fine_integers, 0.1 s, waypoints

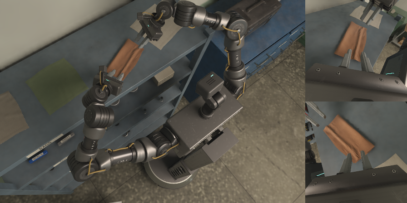R 479 82 47, 10 56 -82, 98 -18 0, 28. L 402 256 46, 41 -72 -56, -87 -50 0, 28. Camera -33 485 1009, 24 -27 -93, -61 -79 7
47856,8196,4714,-20574,-17177,-6453,2786,40239,25553,4634,20954,-12104,11141,2845

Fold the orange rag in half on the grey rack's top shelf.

47143,5947,8813,-20586,-17172,-6488,2786,38650,27819,8851,20954,-12119,11184,2845
